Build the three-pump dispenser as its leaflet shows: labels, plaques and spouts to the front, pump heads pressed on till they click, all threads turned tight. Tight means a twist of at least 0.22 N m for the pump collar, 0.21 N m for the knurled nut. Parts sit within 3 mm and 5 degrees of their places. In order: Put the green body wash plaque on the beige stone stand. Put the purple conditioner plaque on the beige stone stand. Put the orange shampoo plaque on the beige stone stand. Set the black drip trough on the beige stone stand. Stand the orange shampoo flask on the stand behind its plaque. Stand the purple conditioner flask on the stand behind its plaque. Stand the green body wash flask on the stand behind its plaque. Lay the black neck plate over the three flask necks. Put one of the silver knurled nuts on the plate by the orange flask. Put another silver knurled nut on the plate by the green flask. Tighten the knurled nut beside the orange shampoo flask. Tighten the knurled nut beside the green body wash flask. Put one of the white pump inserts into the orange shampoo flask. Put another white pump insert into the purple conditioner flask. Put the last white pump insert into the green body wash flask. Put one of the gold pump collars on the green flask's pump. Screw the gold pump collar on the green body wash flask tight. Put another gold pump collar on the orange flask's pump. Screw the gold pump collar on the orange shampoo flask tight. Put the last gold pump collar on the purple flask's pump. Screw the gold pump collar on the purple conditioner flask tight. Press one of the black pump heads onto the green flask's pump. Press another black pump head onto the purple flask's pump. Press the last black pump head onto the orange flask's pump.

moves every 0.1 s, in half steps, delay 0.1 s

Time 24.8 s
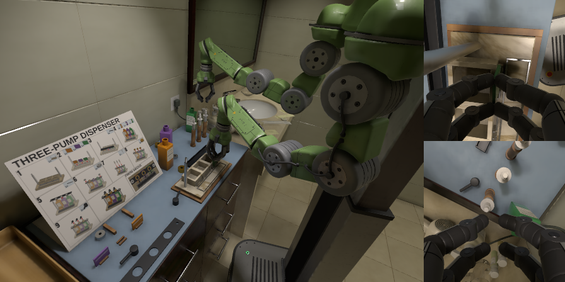C531 R498600524500600500400500497010t518487647i518512646m482512646r482487646e557559479 L516638447490599506589512456000t519507645i518493646m482495644r482505644e561587377

L502490490510506493500
L500480492510506493500
L502470496512506495500
L504470496510506496500
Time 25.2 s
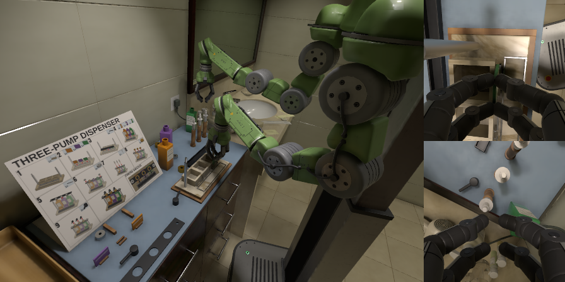C531 R498601524500600500400500497010t518487647i518512646m482512646r482487646e557559479 L516636445496599514587510453000t518507645i518493646m482495644r482505644e561587374

L507482493506502497500
L509494492
L507498493
hold
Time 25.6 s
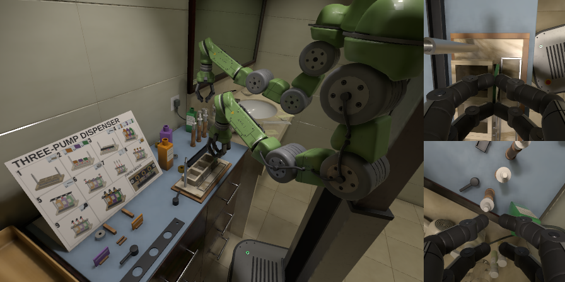C531 R498600524500600500400500497010t518487647i518512646m482512646r482487646e557559479 L517632445497598518587511452000t518507645i518493646m482495644r482505644e562586372

hold
hold
L503500497492498510500
L504502499486494521500
L506502500483492526500
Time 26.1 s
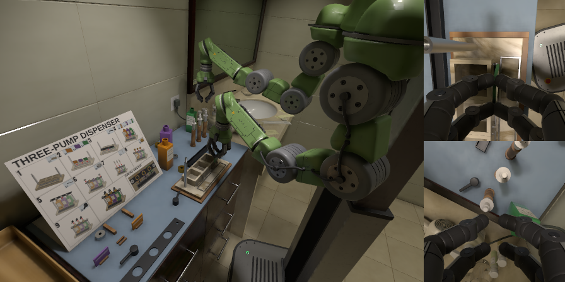C531 R498600524500600500400500497010t518487647i518512646m482512646r482487646e557559479 L517632444494599515587512452000t518507645i518493646m482495644r482505644e563586372

L504502502485492525500
L503508500491496517500
L500514500
L497518500
